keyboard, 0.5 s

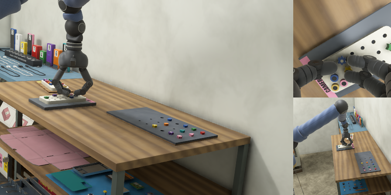R -257 391 1649, 0 100 0, -100 0 -7, 14, tips 0 -20 159, 15 18 161, -15 15 159. Base. Camera 429, 2 22 97, 100 -9 0

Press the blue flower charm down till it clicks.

> a3 r6 s1 j1 z3 index 0 -1 -1 middle 0 1 1
